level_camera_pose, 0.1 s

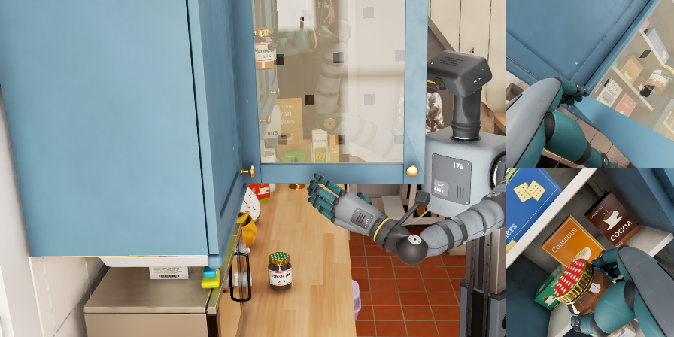R 6 220 1687, -68 14 -72, -73 0 68, 61, tips 15 9 124, 21 84 125, 4 85 125, -13 88 121, -28 85 109. L 163 505 1386, -23 -10 97, 85 47 25, 96, tips 15 12 123, 21 -106 124, 4 -106 125, -13 -107 122, -28 -104 102. Camera 955, -2 31 95, 100 6 0
R502555672432514428427500568061t500500500i500500500m500500500r500500500l500500500 L541626597477490597585547525096t500500500i500500500m500500500r500500500l500500500

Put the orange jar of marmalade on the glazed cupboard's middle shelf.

R493556670430515430429500571047t502534494i500482498m501489498r500495500l500498500
